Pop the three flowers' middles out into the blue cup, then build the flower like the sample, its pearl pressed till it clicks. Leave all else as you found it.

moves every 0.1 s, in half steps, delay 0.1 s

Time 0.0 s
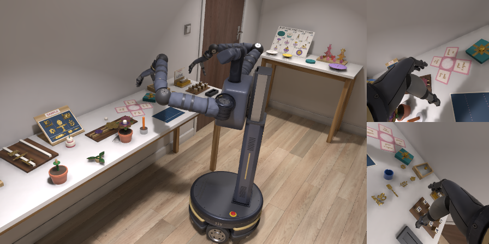C529 R531699811500600500405500531096t515488623i521606624m504606625r487607622l472604602e635647802 L446693723500600500595500469096t515512623i521394624m504394625r487393622l472396602e476673640

hold
R500496500 L500496500
R500486500e500488500 L500486500e500486500
R500474500e500472500 L500474500e500474500
R500464498e500462500 L500462500e500464500
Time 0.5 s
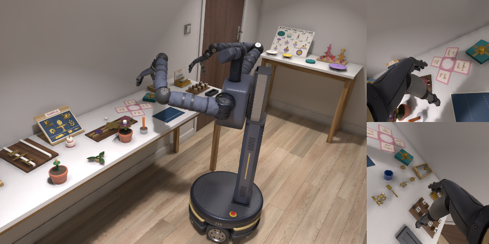C529 R531697811500600500405500531096t515488623i521606624m504606625r487607622l472604602e635646802 L446690723500600500595500469096t515512623i521394624m504394625r487393622l472396602e476672640

R502454498e500460500 L502454498e500458502
R500448500e500458500 L500448498e502452502
R500454500e500460500 L500454500e500456500
R500460500e500460500 L500460500e500460500
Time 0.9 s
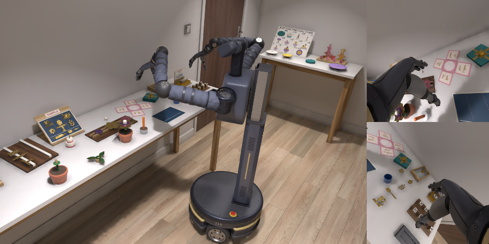C529 R531687811500600500405500531096t515488623i521606624m504606625r487607622l472604602e635638802 L446680723500600500595500469096t515512623i521394624m504394625r487393622l472396602e477663640

R500460500e500460500 L500462500e500460500
R500458500e500460500 L500460500e500460500
R500462500e500460500 L500462500e500462500
R500462500e500460500 L500462500e500462500
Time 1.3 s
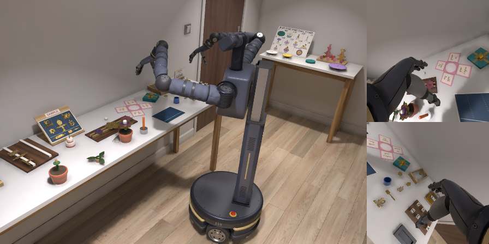C529 R531678811500600500405500531096t515488623i521606624m504606625r487607622l472604602e635629802 L446671723500600500595500469096t515512623i521394624m504394625r487393622l472396602e477654640

R500462500e500460500 L500462500e500462500
R500458498e500460500 L500458500e500460500
R500458498e500460500 L500458500e500458500
R500462500e500460500 L500460500e500460500
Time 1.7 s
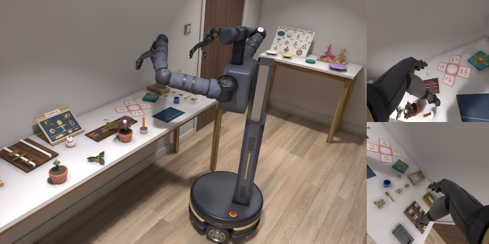C529 R531669811500600500405500531096t515488623i521606624m504606625r487607622l472604602e635620802 L446662723500600500595500469096t515512623i521394624m504394625r487393622l472396602e477645640

R500462500e500460500 L502462498e500462498
R500464500e500460500 L500464500e500462498
R500470500e500462500 L500472500e498466498
R500482500e500472502 L500484500e498478498
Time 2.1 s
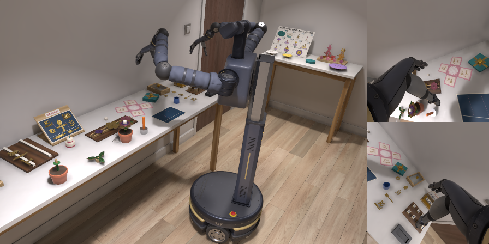C529 R531661811500600500405500531096t515488623i521606624m504606625r487607622l472604602e635611802 L446654723500600500595500469096t515512623i521394624m504394625r487393622l472396602e477636640

hold
hold
hold
hold
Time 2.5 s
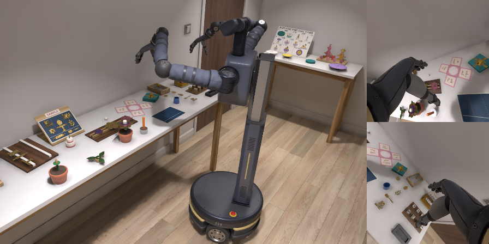C529 R531659811500600500405500531096t515488623i521606624m504606625r487607622l472604602e634607803 L446653723500600500595500469096t515512623i521394624m504394625r487393622l472396602e476633640

hold
B500500497
B500500487
L500498500 B500500470
R504500502 L502498502 B500500453
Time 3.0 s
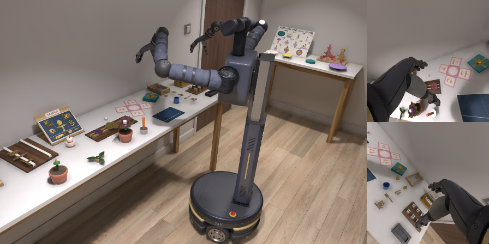C529 R533659812500600500405500532096t515488623i521606624m504606625r487607622l472604602e636607802 L446653725500600500595500468096t515512623i521394624m504394625r487393622l472396602e476633642

L504498506 B500500442
R506500502 B500500436
B500500436
B500500440
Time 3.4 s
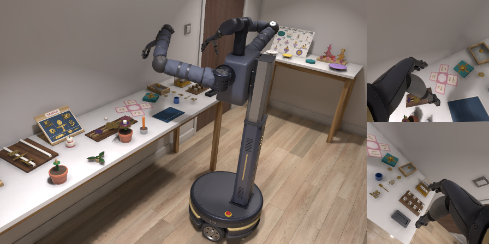C529 R555659820500600500412500547096t515488623i521606624m504606625r487607622l472604602e655607793 L456653749500600500588500453096t515512623i521394624m504394625r487393622l472396602e470633662

B500500450
B500500464
B500500481
R496500498 L498500496
